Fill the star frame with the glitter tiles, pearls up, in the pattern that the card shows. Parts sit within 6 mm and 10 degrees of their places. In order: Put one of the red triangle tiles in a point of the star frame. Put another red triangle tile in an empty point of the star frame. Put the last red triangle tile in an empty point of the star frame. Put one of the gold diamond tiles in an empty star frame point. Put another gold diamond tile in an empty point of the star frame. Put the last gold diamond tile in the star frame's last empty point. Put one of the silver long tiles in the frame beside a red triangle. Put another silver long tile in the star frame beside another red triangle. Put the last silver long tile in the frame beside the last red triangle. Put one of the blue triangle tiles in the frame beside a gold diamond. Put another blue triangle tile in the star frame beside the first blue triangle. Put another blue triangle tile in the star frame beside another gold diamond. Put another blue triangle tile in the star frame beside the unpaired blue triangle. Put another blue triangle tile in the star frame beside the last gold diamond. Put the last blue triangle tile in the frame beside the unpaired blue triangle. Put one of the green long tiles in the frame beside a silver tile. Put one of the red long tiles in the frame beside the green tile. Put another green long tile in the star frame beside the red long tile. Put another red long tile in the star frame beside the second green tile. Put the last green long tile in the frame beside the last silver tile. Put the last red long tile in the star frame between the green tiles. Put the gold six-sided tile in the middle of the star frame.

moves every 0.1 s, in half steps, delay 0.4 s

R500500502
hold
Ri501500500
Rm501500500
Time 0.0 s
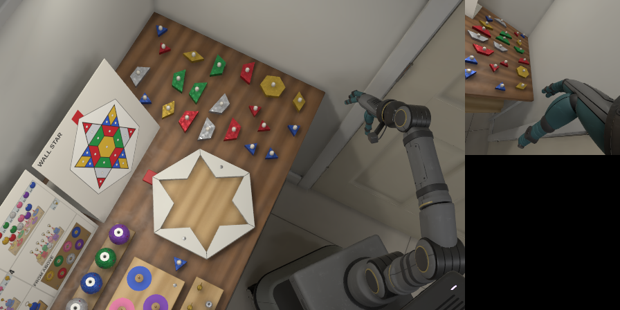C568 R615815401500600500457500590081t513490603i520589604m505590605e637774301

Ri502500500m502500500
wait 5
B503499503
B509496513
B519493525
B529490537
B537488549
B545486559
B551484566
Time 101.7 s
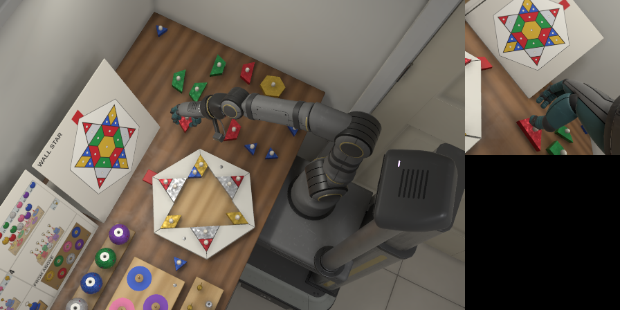C568 R500846409489599502406489531025t513521604i520558605m505558605e598774370

R461502650503522504500
R461506648503520504500
R461510648503516504500
R462518646503514504500
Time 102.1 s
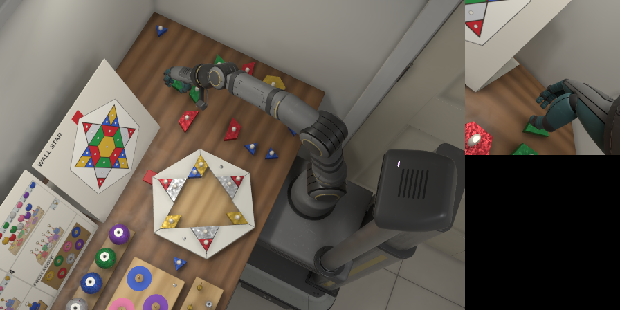C568 R493846436487599507415485550025t513521604i520558605m505558605e579777371

R464522645503510504500
R468528629501508504500
R472530609502506502500
R480526576502504502500
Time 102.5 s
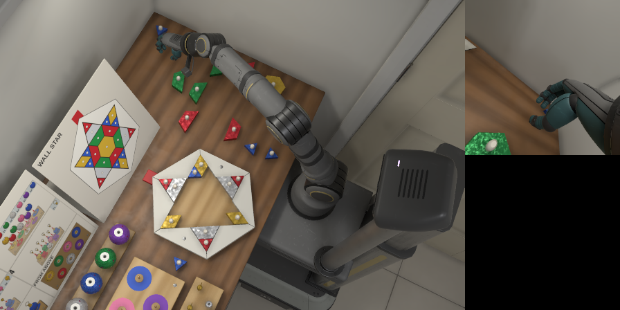C568 R486847463486599511421483559025t513521604i520558605m505558605e561787381

R488522547
R493512521
hold
hold
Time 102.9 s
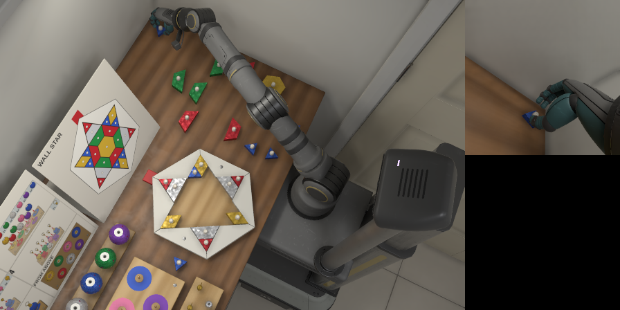C568 R480852486486598512425482563025t513521604i520558605m505558605e552807399

hold
R504510500t500501500i500499500m501498500
R506518501500502502500t500503500i500497500m501496500
R506522499m500496500
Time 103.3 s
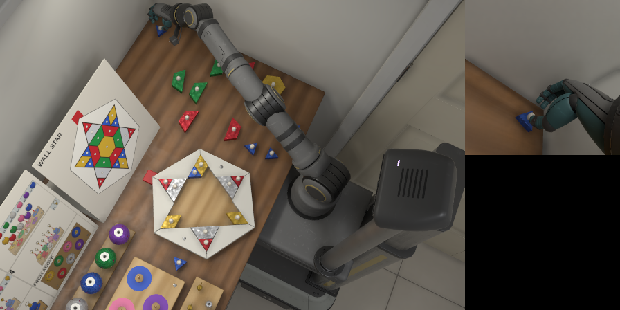C568 R479854490485598513425481563025t513521604i520558605m505558605e552815406

R504518499t500503500i500497500m500495500
Rt500503500i500497500m500495500
Ri500497500m500495500
Rt500502500i500496500m500495500
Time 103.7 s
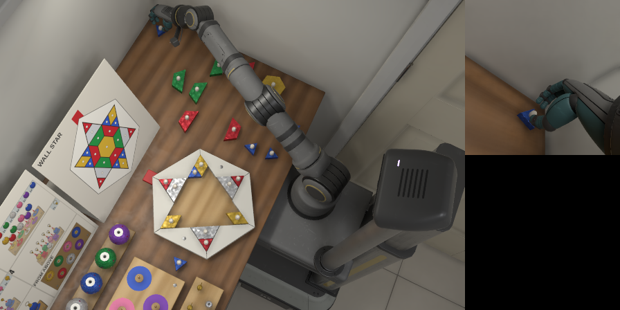C568 R479856490485598513426480564021t513522604i520556605m506555605e552814405

R500500500t500503500m500495500
Ri500496500m500495500
Rt500503501i500496501m500495500
Rt500498501m500500499
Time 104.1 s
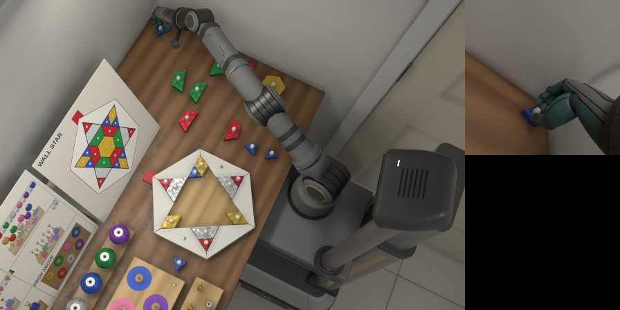C568 R480858490485598513426480564013t513525604i520553605m506549605e552814405

Ri500495500m500501499
Rt500502499i500495499m500499499
Rt500508498i500497498m499496499
Rt501511497i499497498m499494498
